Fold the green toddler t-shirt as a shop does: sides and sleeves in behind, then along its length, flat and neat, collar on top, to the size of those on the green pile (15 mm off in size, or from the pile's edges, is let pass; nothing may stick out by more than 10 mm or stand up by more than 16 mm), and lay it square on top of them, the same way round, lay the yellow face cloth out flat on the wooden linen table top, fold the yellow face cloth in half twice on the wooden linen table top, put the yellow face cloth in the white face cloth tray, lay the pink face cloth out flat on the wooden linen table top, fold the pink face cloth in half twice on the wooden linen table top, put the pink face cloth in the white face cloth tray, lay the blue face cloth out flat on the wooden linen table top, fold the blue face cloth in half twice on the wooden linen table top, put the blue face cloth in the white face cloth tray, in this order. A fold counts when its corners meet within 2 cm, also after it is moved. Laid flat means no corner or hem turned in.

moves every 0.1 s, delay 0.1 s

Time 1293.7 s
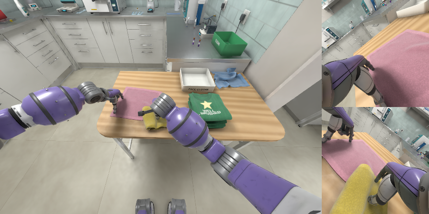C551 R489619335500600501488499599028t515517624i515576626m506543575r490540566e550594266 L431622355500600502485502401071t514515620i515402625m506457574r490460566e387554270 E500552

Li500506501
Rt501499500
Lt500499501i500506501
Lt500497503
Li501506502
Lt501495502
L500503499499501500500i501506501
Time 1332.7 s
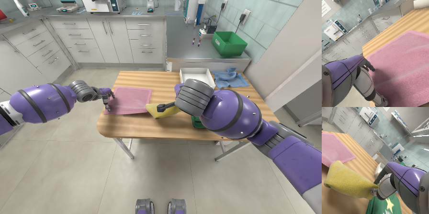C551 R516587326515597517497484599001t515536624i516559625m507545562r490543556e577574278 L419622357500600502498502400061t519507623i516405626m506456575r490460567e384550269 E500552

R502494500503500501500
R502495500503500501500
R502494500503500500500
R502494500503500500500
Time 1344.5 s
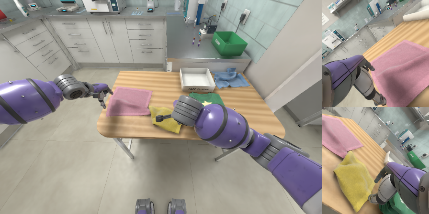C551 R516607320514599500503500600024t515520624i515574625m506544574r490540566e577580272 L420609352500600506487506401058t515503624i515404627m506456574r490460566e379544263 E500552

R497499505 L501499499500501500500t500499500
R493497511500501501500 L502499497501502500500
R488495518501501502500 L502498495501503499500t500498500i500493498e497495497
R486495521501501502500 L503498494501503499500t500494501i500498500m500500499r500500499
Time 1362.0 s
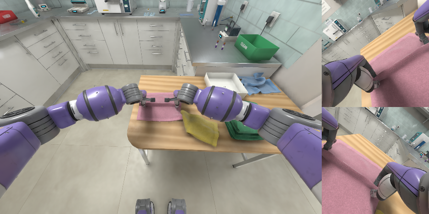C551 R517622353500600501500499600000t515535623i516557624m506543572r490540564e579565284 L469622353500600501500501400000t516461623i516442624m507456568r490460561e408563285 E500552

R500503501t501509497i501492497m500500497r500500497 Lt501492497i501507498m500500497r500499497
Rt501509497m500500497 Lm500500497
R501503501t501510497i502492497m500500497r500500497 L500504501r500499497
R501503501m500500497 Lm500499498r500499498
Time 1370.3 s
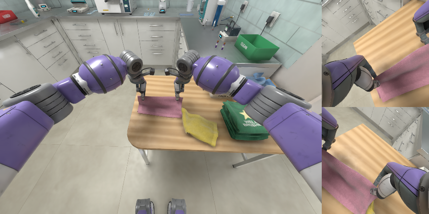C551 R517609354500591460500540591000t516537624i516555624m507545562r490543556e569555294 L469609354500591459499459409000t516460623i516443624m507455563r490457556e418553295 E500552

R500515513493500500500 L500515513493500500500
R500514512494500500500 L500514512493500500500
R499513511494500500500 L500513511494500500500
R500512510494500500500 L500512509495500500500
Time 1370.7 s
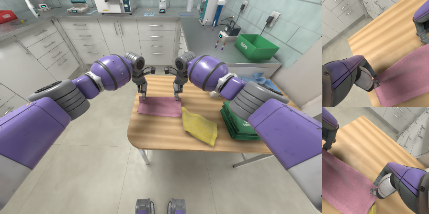C551 R517615360500586449500551586000t516537624i517554624m507545562r490543556e556554298 L470615360500586449499449414000t516460624i516443624m507455563r490457556e432552299 E500552

R500511508495500499500 L500511508495500500500
R500509506496500499500 L500509507496500501500
R501505504
R501502502
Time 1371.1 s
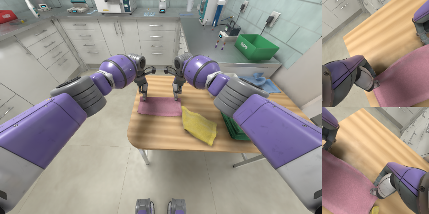C551 R517618362500583444500556583000t516537624i517554624m507545562r490543556e545552300 L470618362499583444499444417000t516460624i516443624m507455563r490457556e442551301 E500552

hold
hold
L500501500
hold
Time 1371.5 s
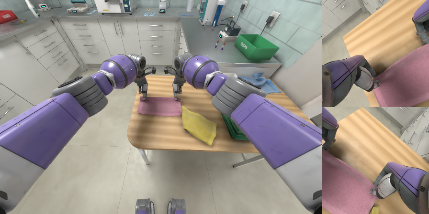C551 R517618362500583444501556583000t516537624i517554624m507545562r490543556e545552300 L469618362499583444499444417000t516460624i516443624m507455563r490457556e442551301 E500552

hold
R500502499499500500500 L500502499499500500500
R500504499498500501500 L500505499498500499500
R499506499498500501500 L500506499497499499500
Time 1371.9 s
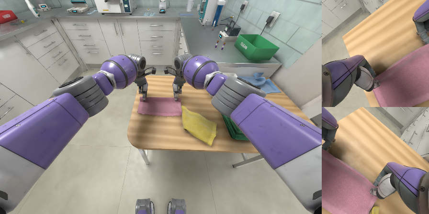C551 R517619362500583444500556583000t516537624i517554624m507545562r490543556e545552300 L469619362499583444500444417000t516461624i516443624m507455563r490457556e443551301 E500552

R500505500498500500500t500511496i501492497 L499505499
R500503499499500500500t500509497i501494498
R500500498501500500500t500508497 L499501498
R500499497t499506498i500497499m500500502r500499502 L500499497501500500500t500494498i501506499m500500502r500501502
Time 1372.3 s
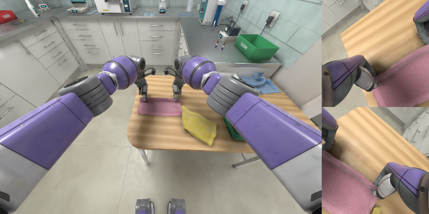C551 R517620361500582442500558582000t516536624i517554624m507545562r490543556e543552300 L469620362501581442500442419000t516461624i516443624m507455563r490457556e445551301 E500552

R501498497502500500500t499501499i500503500m500499504r500499505 L500499496502500500500t500502500i500499501m500501507r500501505
R500498497t499495500i499508501m500499509r500497507 L500498497502500500500t499508500i499494501m500501506r500502509
R500499496502500500500t499496500i499506501m500499506r500498508 L500498497502500500500t499507501i499495501m499501508r500502508
R500498496t499491501i499510501 L500498497t500510501i499490501r500501505
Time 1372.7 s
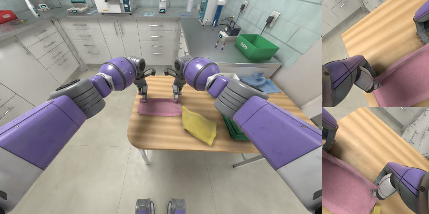C551 R517620360500583444500556583002t516534624i516559625m507544569r490540562e547553300 L470620361500583444500444417002t515465624i516441625m507456569r490459563e440553300 E500552

R500498497502500500500t500496501i499506501m500500502 L499499497502500500500t500504501i499494501
R500499502505500500500t500495500i499508500 L500499502505500500500t500504500i499492500m500500502
R500500507508500500500t500498500m499500502 L500500506508500500500t500501499
R501500509509500500500i499506500m499500502 L500500509509500500500t500502499i499493500
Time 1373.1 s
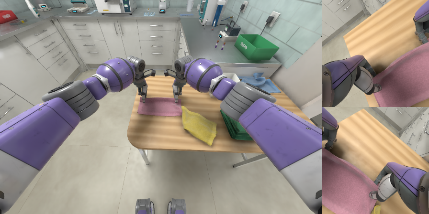C551 R517619360500586449500551586012t515528625i515566625m507544572r490540566e552555299 L469619361500586448500448414012t515472625i515434625m506457574r490460566e435554299 E500552

R500500509509501500500t500499500i499506501 L500500509509500500500t500502500i499494500
R500501509509501500500t500499500e510500498 L500500509509500500500e490499499
R500501509509500500500m500500501 L500501509509500500500i499496501
R500500509509500500500t500499500 L500500509509500500500t500501500
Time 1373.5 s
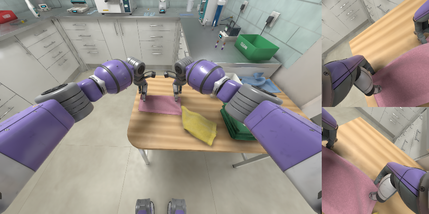C551 R517619365500592460501540592015t515526625i515569625m506544574r490540566e556556298 L469619365500592460500460408016t515474624i515430625m506457575r490460566e431554298 E500552

R500500508509500500500t500499500 L500499508509500500500t500498500i500498501
R500493505510500500500 L499493505510500500500t500501500i500500501
R500485501510500501500t500499500i500503500 L500486501510500499500i500502500
R500480499510500501500i501500500 L500481499510500500500i500503499
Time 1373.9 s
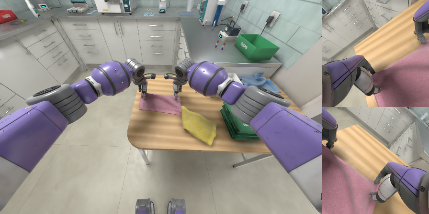C551 R517618367500596473501527596017t515526625i515572626m506544574r490540566e560556296 L469618368500596473500473404017t515474624i515428626m506457574r490460566e426555297 E500552

R500480498511500500500t500499500i500498500 L500479498511500500500t500501500
R500481498511500500500i500497500 L500480499511500500500
R500482498510500500500 L500482499510500500500
R500488499506500500500 L501489499506500500500
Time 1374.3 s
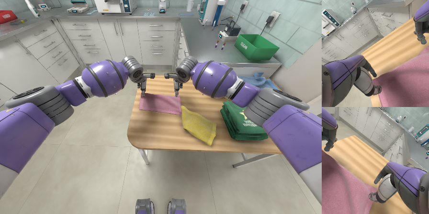C551 R517609367500599490501510599017t515525624i515570626m506544574r490540566e570556293 L469609368500599489500489401017t515475624i515431625m506457574r490460566e417554294 E500552

hold
hold
hold
L500500500
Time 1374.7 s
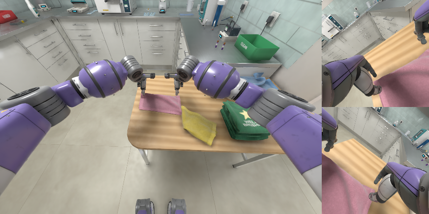C551 R517607367500600492501508600017t515525624i515570626m506544574r490540566e571556293 L469608368500600491500491400017t515475624i515431625m506457574r490460566e416554293 E500552

R500500500500499500500
R503499500502497500500
R507498500503494501500
R510498499505491501500
R512497498506490501500
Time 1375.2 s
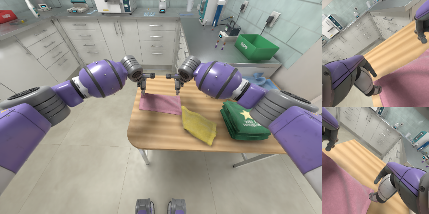C551 R518607367500600494497506600017t515525624i515570626m506544574r490540566e573556292 L469608368500600491500491400017t515475624i515431625m506457574r490460566e416554293 E500552

R513497498508489501500
R514496498508487502500e525497487
R514498497509486502500e525496485
R515498497509485502500
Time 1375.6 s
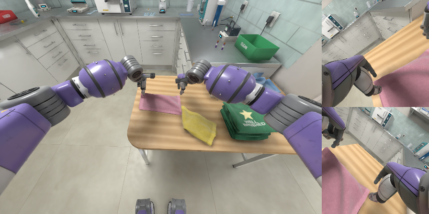C551 R523606367498600504481496598017t515525624i515570626m506544574r490540566e582556287 L469608368500600491500491400017t515475624i515431625m506457574r490460566e416554293 E500552

R515500497509485503500
R516501497508485505500
R515501496508485506500
R515501496508484506500
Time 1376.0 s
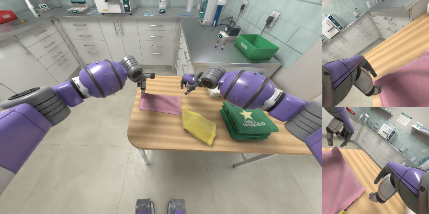C551 R530606366491598517459481589017t515525624i515570626m506544574r490540566e593554278 L469608368500600491500491400017t515475624i515431625m506457574r490460566e416554293 E500552

R514501496508485506500
R514501497508485506500
R514501497508486506500
R512501498508487505500
